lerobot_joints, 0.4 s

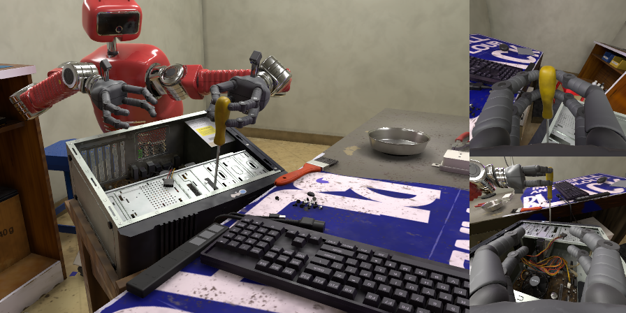R joints 107 -18 -66 67 67 -39 103, 584 411 867, 22 93 -31, 96 -27 -13, 70, tips 18 -43 146, 18 43 147, -18 43 147, -18 -43 147. L joints 72 94 -36 78 -47 29 -121, 673 685 910, 98 -9 -16, -5 -98 21, 19, tips 19 17 145, 18 -18 145, -18 -16 146, -18 17 146. Torso joints 100. Camera 1417 1043 1104, -86 -39 -33, -41 91 -2
{"right_j1.pos": 107.4, "right_j2.pos": -17.9, "right_j3.pos": -66.2, "right_j4.pos": 67.1, "right_j5.pos": 67.3, "right_j6.pos": -39.2, "right_j7.pos": 103.2, "right_grip.pos": 56, "right_thumb_x.pos": 18.4, "right_thumb_y.pos": -43.4, "right_thumb_z.pos": 146.4, "right_index_x.pos": 18.4, "right_index_y.pos": 42.8, "right_index_z.pos": 146.7, "right_middle_x.pos": -18.4, "right_middle_y.pos": 42.8, "right_middle_z.pos": 146.7, "right_ring_x.pos": -18.4, "right_ring_y.pos": -42.8, "right_ring_z.pos": 146.7, "left_j1.pos": 72.1, "left_j2.pos": 93.8, "left_j3.pos": -36.1, "left_j4.pos": 78.2, "left_j5.pos": -46.7, "left_j6.pos": 28.8, "left_j7.pos": -120.5, "left_grip.pos": 15, "left_thumb_x.pos": 19.4, "left_thumb_y.pos": 17.2, "left_thumb_z.pos": 145.4, "left_index_x.pos": 18.4, "left_index_y.pos": -18.2, "left_index_z.pos": 145.3, "left_middle_x.pos": -18.4, "left_middle_y.pos": -16.4, "left_middle_z.pos": 145.6, "left_ring_x.pos": -18.4, "left_ring_y.pos": 17.1, "left_ring_z.pos": 145.5, "t1.pos": 100.4}

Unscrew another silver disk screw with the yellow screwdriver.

{"right_j1.pos": 107.4, "right_j2.pos": -18.0, "right_j3.pos": -66.2, "right_j4.pos": 67.0, "right_j5.pos": 67.4, "right_j6.pos": -39.1, "right_j7.pos": 103.1, "right_grip.pos": 56, "right_thumb_x.pos": 18.4, "right_thumb_y.pos": -44.0, "right_thumb_z.pos": 146.9, "right_index_x.pos": 18.4, "right_index_y.pos": 42.9, "right_index_z.pos": 147.0, "right_middle_x.pos": -18.4, "right_middle_y.pos": 42.9, "right_middle_z.pos": 147.0, "right_ring_x.pos": -18.4, "right_ring_y.pos": -42.9, "right_ring_z.pos": 147.0, "left_j1.pos": 70.1, "left_j2.pos": 95.3, "left_j3.pos": -36.4, "left_j4.pos": 80.7, "left_j5.pos": -49.5, "left_j6.pos": 25.3, "left_j7.pos": -116.5, "left_grip.pos": 4, "left_thumb_x.pos": 18.4, "left_thumb_y.pos": -9.0, "left_thumb_z.pos": 132.1, "left_index_x.pos": 17.4, "left_index_y.pos": 18.9, "left_index_z.pos": 124.3, "left_middle_x.pos": -19.4, "left_middle_y.pos": 21.4, "left_middle_z.pos": 123.6, "left_ring_x.pos": -19.4, "left_ring_y.pos": -20.0, "left_ring_z.pos": 124.5, "t1.pos": 100.3}
